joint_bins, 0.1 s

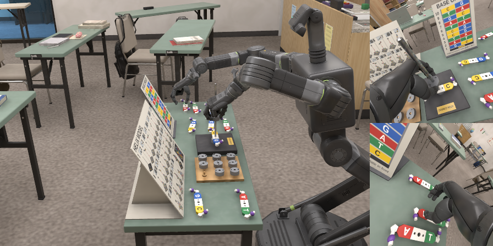R joints 92 65 -88 77 76 -48 20, 620 -459 53, 0 0 -100, 100 -5 0, 37, tips 15 21 124, 24 73 125, 6 73 125, -10 40 66, -21 39 60. L joints 127 20 -112 121 62 -65 125, 461 -28 148, 4 -31 -95, -99 -12 0, 27, tips 15 -25 124, 24 -67 125, 6 -67 125, -10 -42 56, -22 -42 51. Torso joints 175. Base. Camera 553 1537 821, 2 -91 -41, -100 -1 -3

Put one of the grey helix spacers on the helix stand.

128 128 128 128 128 128 128 100 128 128 128 128 128 128 128 128 128 128 128 128 128 128 128 121 126 123 128 117 129 134 33 128 128 128 128 128 128 128 128 128 128 128 128 128 128 128 128 128 128 128
